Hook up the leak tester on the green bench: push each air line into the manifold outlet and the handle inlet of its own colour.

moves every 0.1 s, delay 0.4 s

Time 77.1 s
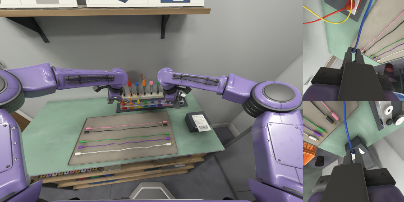C546 R542617351542591499534486593013e586555302 L439616361452587511529528408014e417539293 E500546

R489497510502502504500 L510494511503497496500
R483496515504503508500 L515492517506493493500
R480496517507505511500 L517492519509490490500
R479496518509506514500 L518492520511488487500
R478495519509507515500 L520492520512487485500
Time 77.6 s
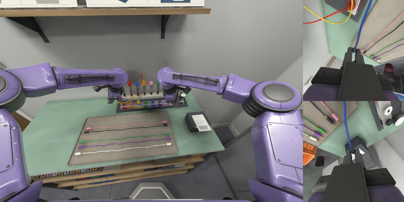C546 R542617352541591499535486593013e586555303 L439616361453587511530528409014e417539293 E500546

R478495519509507516500e504510502 L519491520512486485500
R477495519509507516500e504511502 L519491521512486485500
R477495520510507516500 L519491522512486485500
R478494520510507516500 L520490522513486484500
R478494519510507516500 L519490521513486484500
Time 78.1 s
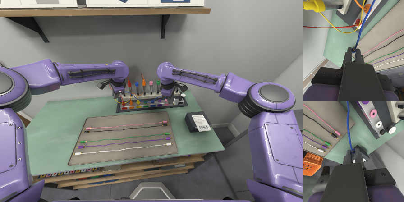C546 R532615360523597506546484587013e585558304 L448612370467593517551533421014e420539294 E500546

R478494519509507516500 L519489521513486484500e497502501
R477495519509507516500 L518489521512487485500
R477496520509507516500 L518490522512487485500
R478499521510507516500e504513502 L519490522512487485500
R479502521510507516500 L519490522513486485500
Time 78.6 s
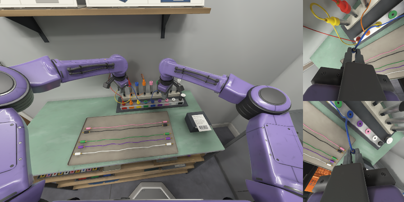C546 R524613368504598517557484580013e586560304 L455609378481594528571532437014e421539294 E500546

R480505520510507516500 L519489522513486485500
R481509519510507516500 L518489522513486485500
R484513518510507516500 L518489522512486484500
R486516516509507516500 L518490523512486484500
R489519514509507516500e512522498 L518491524512486485500e508502503
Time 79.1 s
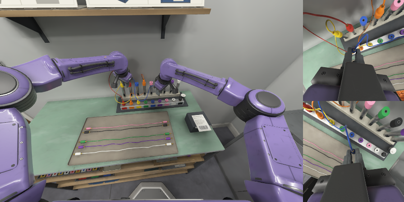C546 R514612376484594531568488572013e587565305 L463605388495591542588524459014e421540295 E500546

R491522513509506515500e511523498 L517494525512487486500
R494528511507505512500e509524498 L517500528510490489500
R496532510505503509500e505522500 L516506531508493492500
R497533507e500520500 L511513527504496495500
R499529506 L506517521
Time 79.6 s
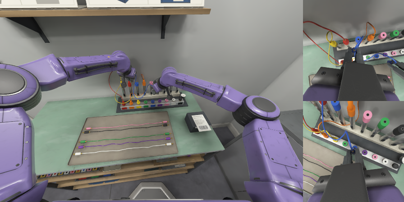C546 R508618384468583545577496563013e590571305 L470601398504582557598508481013e424540296 E500546

R499518504 L501513512
hold
hold
hold
hold
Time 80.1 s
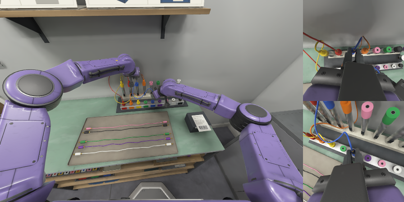C546 R506631387461577551580500560013e591581304 L475605408507577564600500490013e431546301 E500546

L500500500
L500500500500498500500
L500500500500495500500
L500499499501490500500
L501499499501485500500
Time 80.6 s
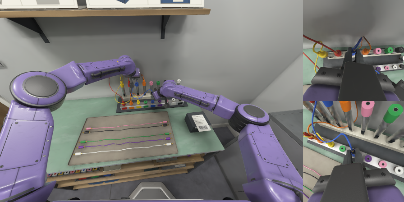C546 R506632388461577551580500560013e591582305 L475606409507577564600500490013e432547302 E500546

L502499500500481500500
L502500500500479500500
L501500500500481500500
L501500499500485501500
L500499499500490500500
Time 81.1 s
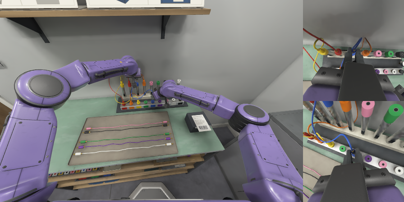C546 R506632388461577551580500560013e591582305 L475606409499576565600499502013e435546302 E500546

hold
L500500500500498500500
hold
hold
hold
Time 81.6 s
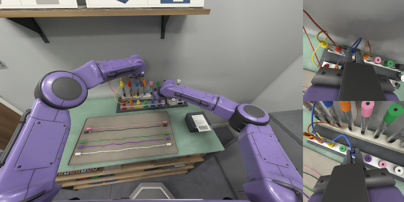C546 R506632388461577551580500560013e591582305 L476606409484577562597500525013e446546302 E500546

R501504499500501500500 L500505500
R500508499 L500509499500499500500
R500512499 L500514499
R500513499 L500514500
R500514500 L500514500
R500514499 L500514500e498508503
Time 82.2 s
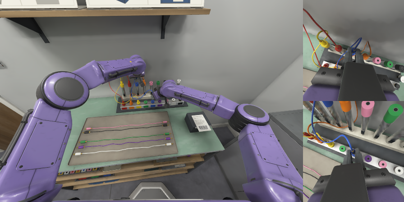C546 R506632388461577551580500560013e591582305 L476606409483577562597500526013e446547302 E500546

R500515500 L500514500499500500500
R500515500499500499500 L500515500498500500500
R500516500498500499500 L500516500497500500500
R500518500497500498500 L500520501
R500520500496500498500 L500522501496501500500
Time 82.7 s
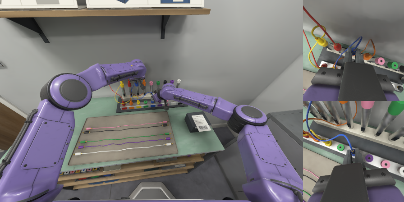C546 R506638387462577551580500559013e590584305 L476612409483577562596500527013e447550303 E500546

R500524501495500497500 L500525501495501500500
L500525501
R500519500 L500521501
R500512500497499499500e501505499 L500512501496500500500
R500504500499499499500e503503499 L500505501498500500500
